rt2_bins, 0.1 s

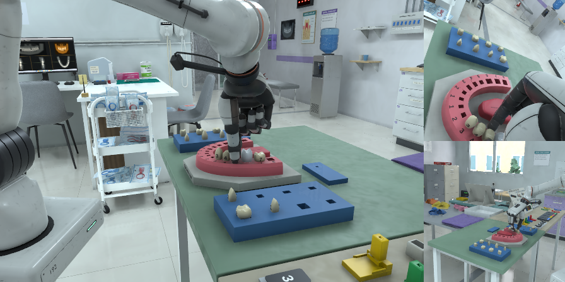R 540 145 71, -1 -1 -100, 11 99 -1, 6, tips 21 47 176, 22 83 178, 10 64 89, -14 61 79, -31 59 72. Base. Camera 571 -543 301, -12 95 -28, 99 12 -2

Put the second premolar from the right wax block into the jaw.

0 128 128 128 128 128 128 242 128 127 128 128 129 128 128 128 128 128 128 128 128 128 128 128 128 128
